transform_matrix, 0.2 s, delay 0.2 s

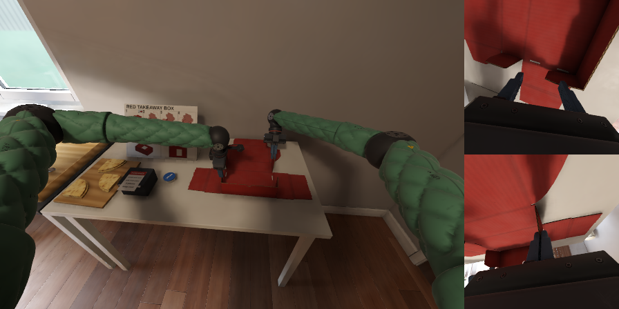R 870 -147 65, -62 1 -79, -2 -100 0, 2. L 728 104 100, 29 -1 -96, -96 2 -29, 71. Base. Head 5 38. Camera 151 8 640, 78 7 -62, 9 -100 0
right matrix: 0.788 -0.020 -0.616 0.870 -0.016 -1.000 0.011 -0.147 -0.616 0.001 -0.788 0.065; gripper: 0.002
left matrix: -0.026 -0.958 0.285 0.728 -1.000 0.024 -0.011 0.104 0.003 -0.285 -0.958 0.100; gripper: 0.071
base: 0.000 0.000 0.000
head: 0.088 0.662

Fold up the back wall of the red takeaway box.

right matrix: 0.923 -0.019 -0.385 0.853 -0.018 -1.000 0.006 -0.147 -0.385 0.001 -0.923 0.079; gripper: 0.000
left matrix: -0.022 -0.957 0.290 0.727 -1.000 0.021 -0.009 0.105 0.002 -0.290 -0.957 0.094; gripper: 0.072
